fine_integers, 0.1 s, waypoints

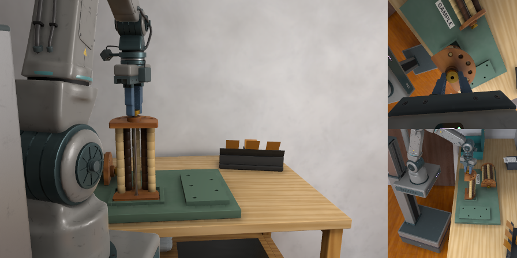R 492 18 282, 0 0 -100, 97 -23 0, 29. Base. Camera -384 -264 431, 97 13 -21, 14 -99 1
49250,1764,28230,24570,19538,-21,2850,0,0,0

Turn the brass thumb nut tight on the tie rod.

49253,1868,28243,30650,6913,103,0,10,0,1
